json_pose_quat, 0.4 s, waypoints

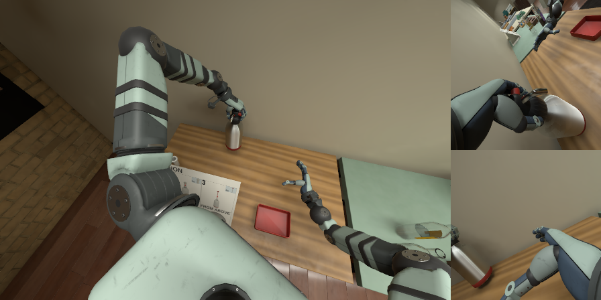R 514 5 139, 2 99 -16, 100 -2 0, 81, tips 12 -31 89, 18 110 90, 3 111 91, -11 111 88. L 533 339 248, -1 0 -100, -54 84 1, 44, tips 14 -11 105, 18 -67 105, 3 -68 105, -11 -62 102. Base. Head 40 58. Camera 110 47 772, 41 34 -85, 64 -77 0
{"right": {"position": [0.514, 0.005, 0.139], "rotation": [0.454, -0.544, -0.535, -0.461], "gripper": 0.081, "thumb": [0.012, -0.031, 0.089], "index": [0.018, 0.110, 0.090], "middle": [0.003, 0.111, 0.091], "ring": [-0.011, 0.111, 0.088]}, "left": {"position": [0.533, 0.339, 0.248], "rotation": [0.005, 0.280, -0.960, -0.004], "gripper": 0.044, "thumb": [0.014, -0.011, 0.105], "index": [0.018, -0.067, 0.105], "middle": [0.003, -0.068, 0.105], "ring": [-0.011, -0.062, 0.102]}, "base": [0.000, 0.000, 0.000], "head": [0.695, 1.005]}

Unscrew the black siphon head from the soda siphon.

{"right": {"position": [0.513, 0.005, 0.139], "thumb": [0.012, -0.032, 0.089], "ring": [-0.011, 0.110, 0.088]}, "left": {"position": [0.526, 0.268, 0.251], "rotation": [0.003, 0.279, -0.960, -0.003], "gripper": 0.029, "thumb": [0.015, -0.047, 0.094], "index": [0.017, -0.047, 0.101], "middle": [0.004, -0.054, 0.102], "ring": [-0.010, -0.058, 0.101]}, "head": [0.692, 1.004]}
